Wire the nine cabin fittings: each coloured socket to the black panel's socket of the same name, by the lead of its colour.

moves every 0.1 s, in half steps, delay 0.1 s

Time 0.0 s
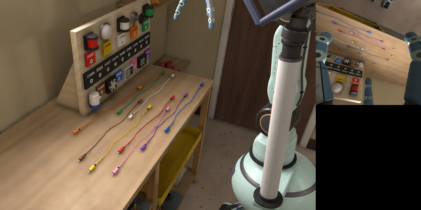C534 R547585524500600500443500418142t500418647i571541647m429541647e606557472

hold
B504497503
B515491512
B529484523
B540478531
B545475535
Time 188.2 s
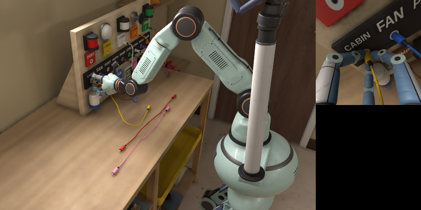C534 R440675558421525556547583529010t500485644i510508644m491507643e536587513

Rt500492501i510505501m491505501
Rt500488502i512505502m487506503
Rt500486503
Rt500486504m494502502
Rt500486504i503501501
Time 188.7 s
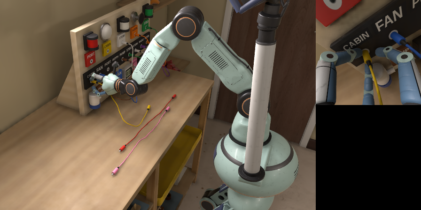C534 R441676558421525556548583529032t500477644i521513646m478513646e536587513

Rt500486504
Rt500485504m499500500
Rt500485504
hold
R510498494t500485504
R536496480t500485505
R568494465
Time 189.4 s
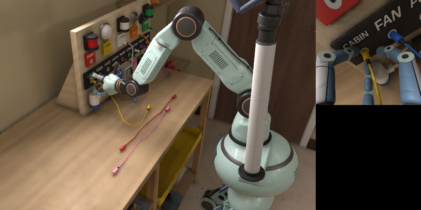C534 R442675557421525556547583529042t500467647i523514646m477513646e536586512

R591488453t500506499i499499500m501500500
R599472445t500519498i496497500m504498500
R595454445498504498500t500519497
R582460463488518498500t500509498i496497500m504498500
R562486493476536496500t500505499i497498500m504498500
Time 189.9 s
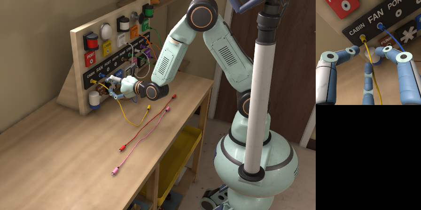C534 R464669545422526557548583528032t500475647i520512647m479512646e549574506

R546512513466546496500t500509496i489494495m511494495
R538526520464550496500t500501500i498499500m501499500
R536530522464552496500t500510496i486492493m513492493
R536532522462550498500t500497501i502501501m498501501
R536530522462550498500t500506498i492496496m508495496
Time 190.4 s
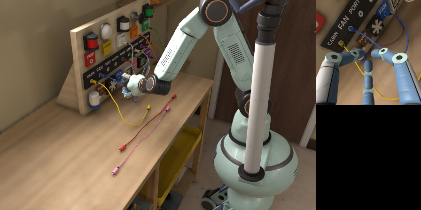C534 R479672547449546572552584484014t500483645i512507644m488507644e555569501

R538530522462550498500t500495503i508505504m492504504
R538534522462550500500
R538534522462550502500
R540534523464550502500
R540534523464550502500m499501501
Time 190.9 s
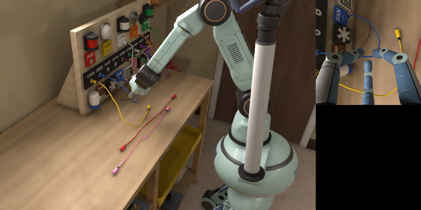C534 R489682553481571567533569436020t500481646i515509646m484509646e555570504

R536536522464548504500
R536540524462548504500
R530546524464546504500
R518552524470542506500
R510558518478530504500
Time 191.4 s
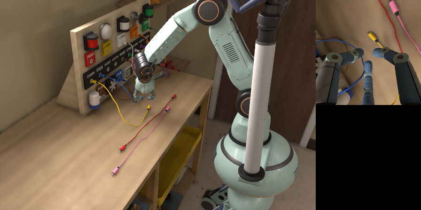C534 R500693558503590543495543410022t500481647i516510646m483510647e553573512

R506558510488516502500
R504542504496508502500
R502518502
R500504500500500500500
hold
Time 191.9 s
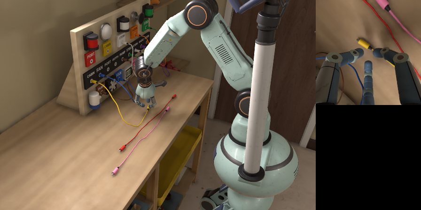C534 R501705561507594532480533408022t500481647i516510646m483510647e547579519

hold
R504508512500496500500
R510522530500492500500
R510532530
R506532514t500499500i501501500
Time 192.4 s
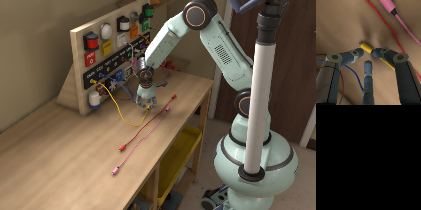C534 R503708565506594532483533407022t500481647i516510646m483510647e546580520

R500524502t500498500i502501500m499501500
R500516498
R500510502
R502504506
R502504506t500499500m499501500
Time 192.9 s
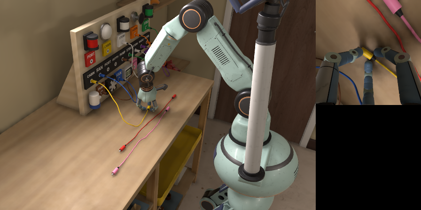C534 R503713566506594532483533407025t500479646i518511646m483510647e544583523

R502504508
R502506508m498501500
R500508508t500498501
Rm499500501
Ri497498501m502498501
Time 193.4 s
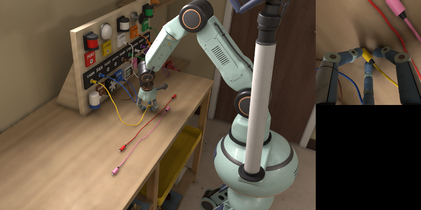C534 R503713567506594533483533407025t500478646i518510646m483511646e544583524

hold
Ri497498501m503498501
Rt500501500i499500500m501500500
Rt500506498i494497497m506497497
hold
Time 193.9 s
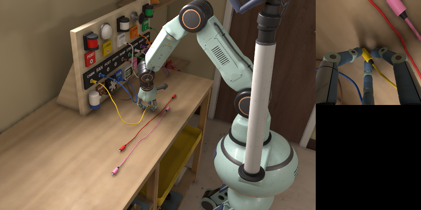C534 R503713568506594533483533407020t500478646i514507646m486508646e544583524

Rm504498498
Rm502499499
hold
hold
R500500500m501499499
R502496500
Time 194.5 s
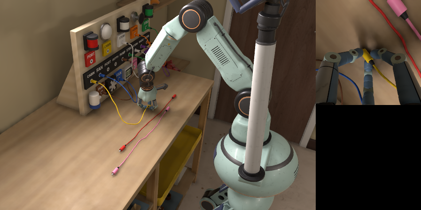C534 R503713568506594533483533407015t500480646i512506645m488506644e543583524

R502492502
R500486502t500506498i495496497m505497498
R500466502t500506498i494496497m506497498
R500444502500498502500t500506498i493495496m508496497
R506422500500494510500t500507498i491495496m509496496
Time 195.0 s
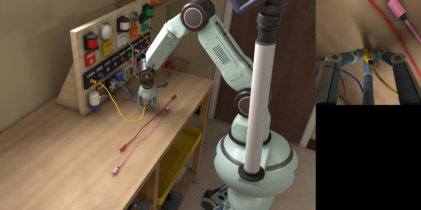C534 R503709568506594532483533407012t500483645i511506645m489506644e546581523

R508404500502490518500t500507497i490495495m510496495
R506404502506484532500t500508496i489495494m510495494
R498414506507478546500t500509496i488494493m511495494
R490436508507480544500i487493492m512494493
R482456510508484538500t500510495i486493492m513494492
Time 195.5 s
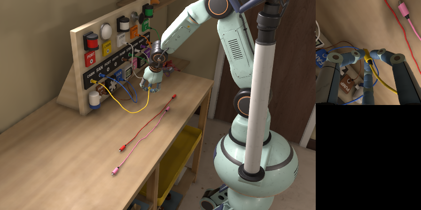C534 R503686569479591535487533407010t500484645i511506645m490506644e566566514

R476466510508484534500i485492491m514493492
R482472512508488528500t500511494m515493491
R488478510504492520500t500512494i484492490m516493491
R490484504502494514500i483491489m517492490
R490486502502494514500t500513493i482491488m518492489
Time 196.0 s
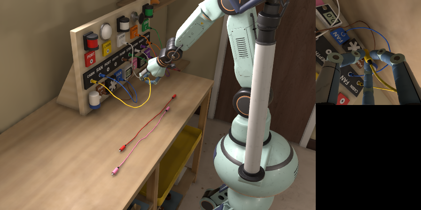C534 R498676572449578537489536408010t500484645i510506644m490506644e574563512

R492486504504494514500t500514492i481490487m518491488
R492486506504494514500t500515492i480490486m519491487
R490486506504494514500t500515492i479489486m520490487
R488482506504492518500t500516491i478489485m521490486
R478466510510486534500t500517491i477488484m522489485
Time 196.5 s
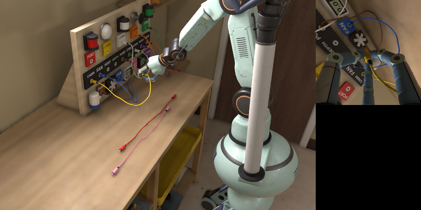C534 R495672573439570536489538408009t500485645i510505644m490506644e575562512

R470450512513480548500t500518490i477488483m522489484
R470442514515480552500i476488482m523489483
R468442516517478554500t500519489i475487481m524488482
R458444519517478552500t500519488i474487480m525488481
R444452527513482546500t500520488m526487481
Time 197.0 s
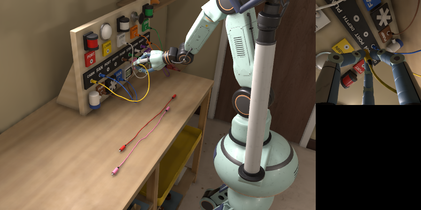C534 R487658576412535530488545412008t500485645i510506644m491506644e573565518

R430472533508490530500t500521487i473486478m526487479
R424492533504496512500i472485477m527486478
R428502525502498504500t500522486i471485476
R444504517m528486477
R470504508t500523485i470484474m529485476
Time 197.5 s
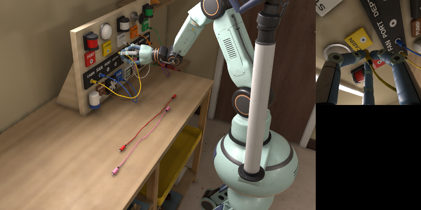C534 R469651583404512523485548414008t500486644i509506644m491506643e563573530

R490502502i469483473m530485475
Rt500524484i468483472m531484474
hold
R500500500t500525483i467482470m532484472
Rt500526483i467482469m532483471
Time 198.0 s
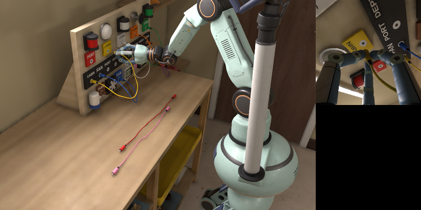C534 R465651585404512523485548414008t500486644i509506644m491506643e561575531

Rt500526482i466482468m533483470
Rt500527482i465481467m534483469
R496500502498498498500
R488498506498496496500
R482498510498494494500
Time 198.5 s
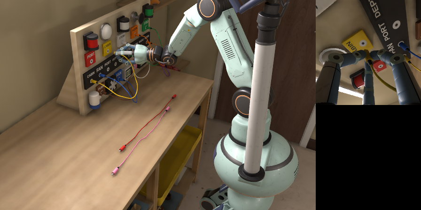C534 R465651585403513523486548413007t500486644i509506644m491506643e561575531

R482498510496494492500
R482500510t500527481i465481466m534482468
R484500508
R486500506
R486500506
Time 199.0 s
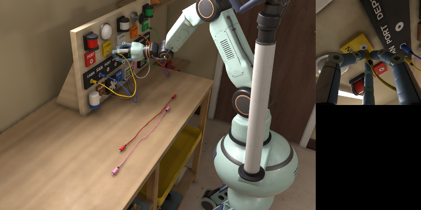C534 R460651587403517519491547412007t500487644i509506644m491506643e560576532

R484500508
R482500508
R480500510
R478500510
R478502510
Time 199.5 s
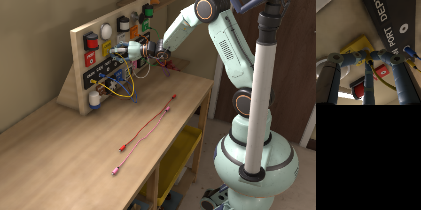C534 R457651589403517519491547412007t500487643i509507644m492507643e558578533

Rt500525483m533481469
R486502504t500526482i467478467m531479469
hold
hold
R490502502
R496502500t500525483i468479469m530480471
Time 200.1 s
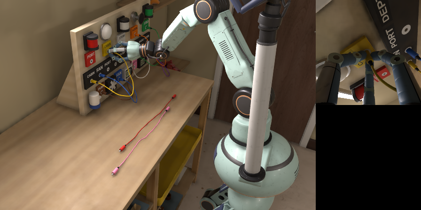C534 R456651589403517519491547412007t500488643i508508644m492507643e557578533

R498502500t500513493i482488488m517489489
Rt500500499i499500500m501500500
Rt500498500i501501500m499501500
Rt500497500i503502500m497502500
Rt500491501i510505500m491505501
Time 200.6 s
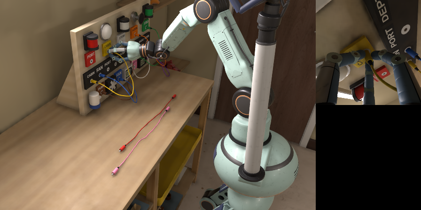C534 R456651589403517519491547412012t500485643i510509645m490508644e558578533

Rt500487502i513505501m487506502
Rt500489503i510504502m490504503
R500498500t500489504i505501502
Rt500490504i502500501m497500501
Rt500489503
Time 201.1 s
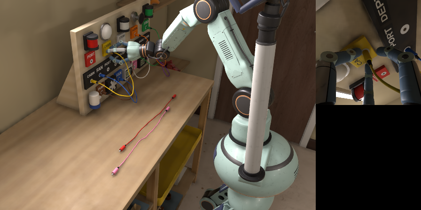C534 R457651589403517519491547412035t500476645i523514646m477513646e558578533

Rt500489503
Rt500488504
Rt500488504
R514498496t500488504
R540498483t500487504
R572496469500498498500t500496501
R599488461t500506498i499499500m501500500
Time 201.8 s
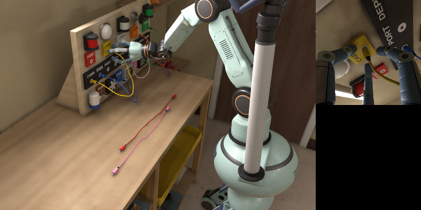C534 R460651587403517519491547412044t500464649i523513646m477513646e560576532

R609472461t500517498i496498500m504498500
R608456465504494498500
R583464453512482492500t500507499i496498500m504497500
R545488431522464482500t500502499i499499500m501499500
R517510416530454478500t500509497i490494496m510494496
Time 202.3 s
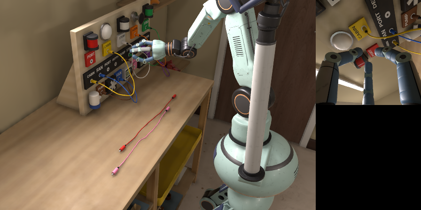C534 R486644576403519514497551414028t500479647i519511646m480511647e576564520

R509520412534450476500t500501500i499499500m501500500
R507524410534450478500t500508497i489494495m511494495
R505524412532450480500t500497501i503501502m498501502
R503528412532448478500
R501532416534448480500
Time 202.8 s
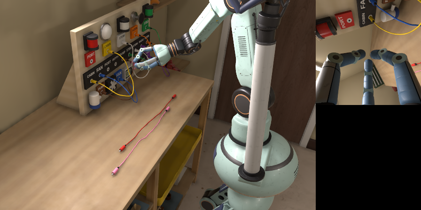C534 R489649551410539482542569441012t500485645i511507644m488507644e580561513

R499534420532450482500
R497540422532448482500
R495544426532450482500
R491550426534450482500
R485554430534450484500
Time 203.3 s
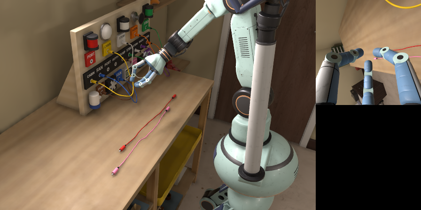C534 R489660529433563460571570490022t500481646i517509647m484509647e578561511

R483560430534450486500
R479566432534448488500
R479568434532450488500
R479572434532450488500
R479578434532448490500
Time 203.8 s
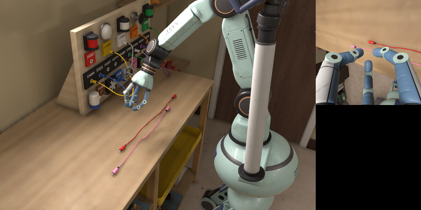C534 R485679508465585460569552550022t500481646i517509647m484509647e562567510

R481582440530452492500
R485582450524458494500
R488572466516472498500
R494564482508484500500
R500542492504494500500
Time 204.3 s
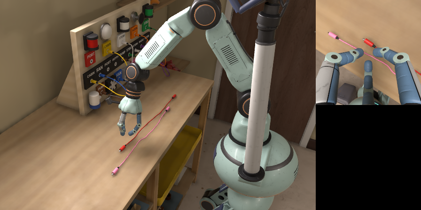C534 R481699496484594470548534581022t500481646i517509647m484509647e548575506

R502518498
hold
hold
R498502500
R492518492
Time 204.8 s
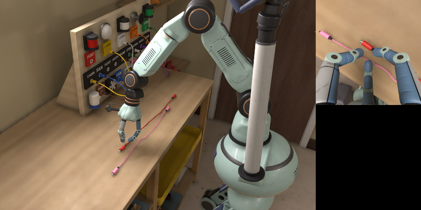C534 R481704495484595471546533583022t500481646i517509647m484509647e544578506

R488532484
R490534488
R498528496t500498500i502501500m498501500
R500520500
R500514500i501501500m498501500
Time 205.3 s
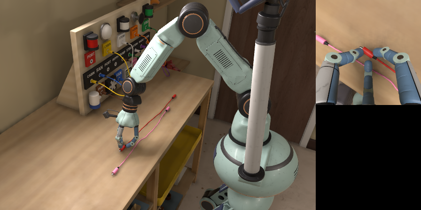C534 R479711493484595471546533583023t500480646i517509647m483510647e539582506

R498508498
R498504496500498500500
R496506492i501501500m499501500
R496506492t500499501
R498508492
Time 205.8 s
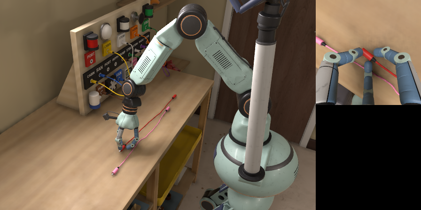C534 R478713492484594471545533583025t500479646i518510646m482510646e538583506

R498508494i502501501
R498508496i498499501m502499501
Rm502498501
Ri497498501m503498501
Ri497498501m503498501
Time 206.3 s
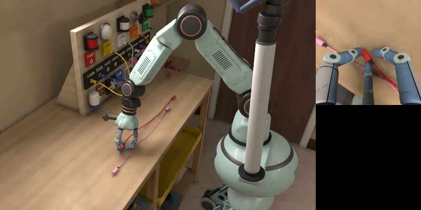C534 R478713491484594471545533583023t500478647i516509646m484509646e537583505

Rt500506497i495497497m506497497
Rt500506498
R500506498500500500500
Ri498499499m501499499
hold
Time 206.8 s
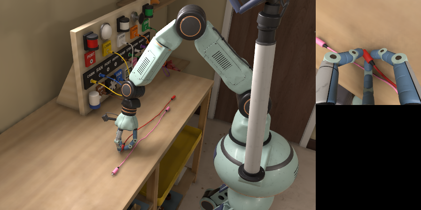C534 R478713491484594471545533583015t500480646i512507644m488507645e537583505

hold
R500502502m502499499
R500496502
R500492500
R500486496t500505498i496497498m504497498
